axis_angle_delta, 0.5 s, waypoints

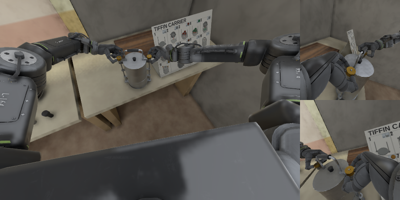R 579 -83 193, 1 84 -54, 100 -2 0, 18, tips 14 18 91, 14 61 92, 5 37 62, -8 33 55, -18 33 50. L 594 64 194, -61 -58 -54, -69 72 0, 17, tips 14 -19 90, 14 -59 91, 5 -37 62, -8 -34 55, -18 -33 50. Base. Camera 118 -12 616, 45 -8 -89, -17 -98 0

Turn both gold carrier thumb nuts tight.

right position: -0.1 -0.1 0.1; rotation: 0.01 0.00 1.00 16.8; gripper: 1.8; thumb: 0.0 0.0 0.0; index: 0.0 0.0 0.0; little: 0.0 0.0 -0.1
left position: 0.1 0.0 0.0; rotation: 0.00 0.01 1.00 17.2; gripper: 1.8; thumb: 0.0 0.1 0.0; index: 0.0 -0.1 0.0; middle: 0.0 0.0 0.1; ring: 0.0 0.0 0.1; little: 0.0 0.0 0.0
